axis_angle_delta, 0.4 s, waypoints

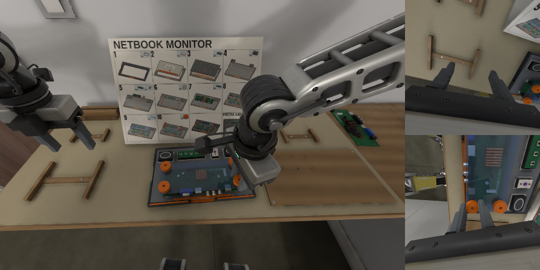R 301 -67 917, 0 0 -100, 92 39 0, 24. L 338 326 964, 0 0 -100, 15 -99 0, 70. Base. Head 4 47. Camera 119 5 1255, 68 4 -73, 7 -100 0

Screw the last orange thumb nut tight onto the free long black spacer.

right rotation: 0.04 -0.01 1.00 0.1; gripper: 3.9
base: 0.0 0.0 0.0
